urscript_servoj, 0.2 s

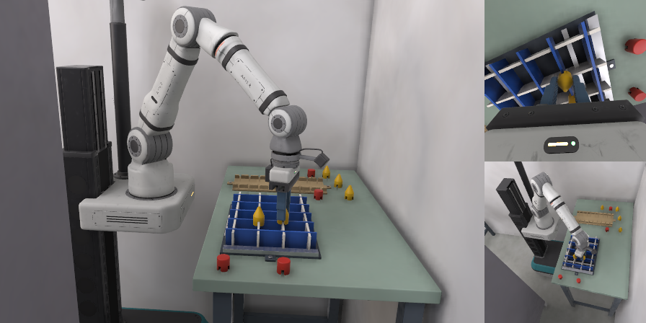R joints 37 25 105 0 50 -20, 473 -307 72, 1 -1 -100, -28 -96 0, 27. Torso joints 437. Camera 423 -1237 458, -6 96 -27, 100 6 2
servoj([0.6395, 0.4388, 1.8275, -0.0017, 0.8666, -0.3548])
rq_move(193)
set_torso([0.437])

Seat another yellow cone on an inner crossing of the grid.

servoj([0.6387, 0.4453, 1.8369, -0.0015, 0.8501, -0.3537])
rq_move(255)
